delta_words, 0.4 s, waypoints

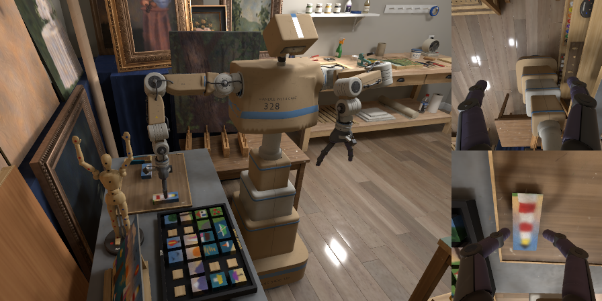R -266 843 1064, 0 100 0, -22 0 98, 53, tips 0 -35 146, 0 34 147. L 460 625 1002, 0 100 0, -97 0 -25, 126, tips 0 75 146, 0 -74 147. Base. Camera 1648, 1 50 86, 100 -2 0

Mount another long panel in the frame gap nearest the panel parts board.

R left 2 down 33 near 2 cw 1 open 4t500498500i500502500 L right 0 B500500500
